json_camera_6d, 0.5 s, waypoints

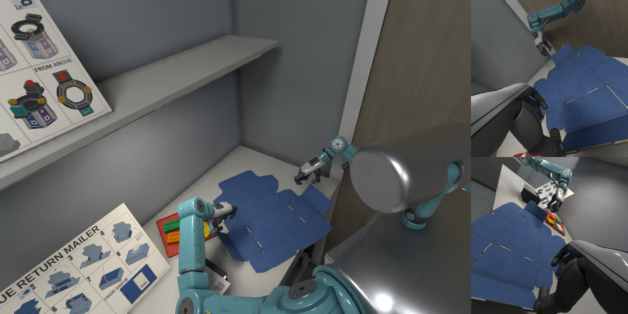R 309 120 1110, -2 80 60, -99 8 -14, 27, tips 16 17 107, 16 76 108, 6 44 74. L -34 256 970, 12 74 66, -64 57 -52, 27, tips 16 -17 107, 16 -76 107, 6 -43 74. Base. Camera 881, -6 -79 -61
{"right": {"position": [0.309, 0.120, 1.110], "rotation": [0.163, 0.593, -0.788, -0.986, 0.080, -0.144], "gripper": 0.027, "thumb": [0.016, 0.017, 0.107], "index": [0.016, 0.076, 0.108], "middle": [0.006, 0.044, 0.074]}, "left": {"position": [-0.034, 0.256, 0.970], "rotation": [0.755, 0.360, -0.549, -0.644, 0.565, -0.515], "gripper": 0.027, "thumb": [0.016, -0.017, 0.107], "index": [0.016, -0.076, 0.107], "middle": [0.006, -0.043, 0.074]}, "base": [0.000, 0.000, 0.000]}

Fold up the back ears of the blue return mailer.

{"right": {"position": [0.257, 0.098, 1.141], "rotation": [0.163, 0.595, -0.787, -0.986, 0.081, -0.142], "gripper": 0.027, "thumb": [0.016, 0.017, 0.106], "index": [0.016, 0.076, 0.108], "middle": [0.006, 0.044, 0.074]}, "left": {"position": [-0.040, 0.216, 1.021], "rotation": [0.756, 0.361, -0.547, -0.643, 0.564, -0.517], "gripper": 0.026, "thumb": [0.016, -0.018, 0.107], "index": [0.016, -0.076, 0.107], "middle": [0.006, -0.043, 0.074]}, "base": [0.000, 0.000, 0.000]}
